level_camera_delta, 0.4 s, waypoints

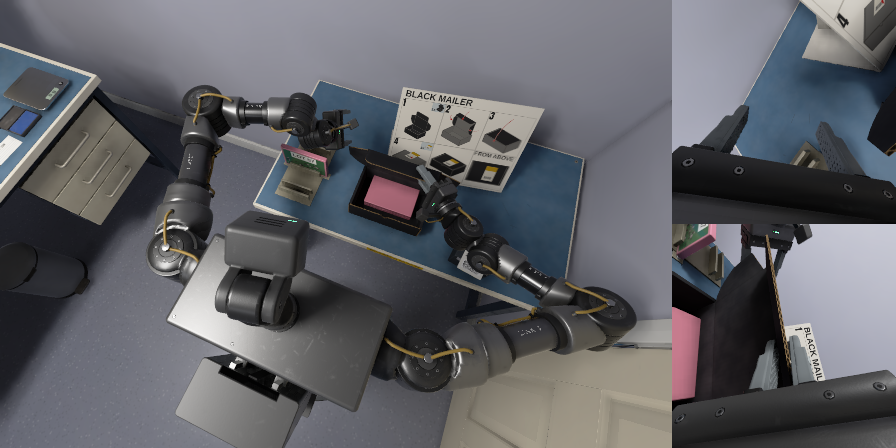R 222 781 441, -40 13 91, 6 -98 17, 15. L 18 847 648, 44 66 61, 5 66 -75, 83. Base. Camera 1023, -2 94 35, 100 2 0

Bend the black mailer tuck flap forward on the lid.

R501519500547500482499 L500500501500500500500 B500500500
